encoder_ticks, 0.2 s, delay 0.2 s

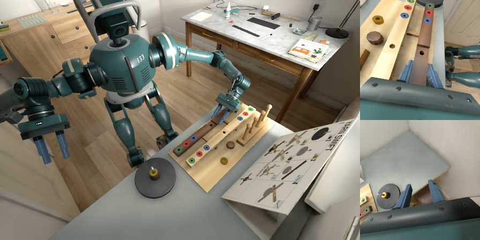R joints 106 77 -70 129 -104 93 59, 434 -332 255, 68 -12 -72, -18 -98 -1, 43. L joints 14 67 -9 105 -70 76 -61, 421 295 34, 17 -71 -69, -97 -23 0, 36. Torso joints 249. Base. Camera 849 -111 716, -58 27 -77, 48 88 -5
3249,2924,1247,3512,864,3108,2715,43,2204,2812,1942,3242,1247,2912,1359,36,249,0,0,2048

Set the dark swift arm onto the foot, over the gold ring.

3249,2925,1247,3512,864,3108,2715,43,2249,2816,1934,3262,1253,2929,1403,0,249,0,0,2048
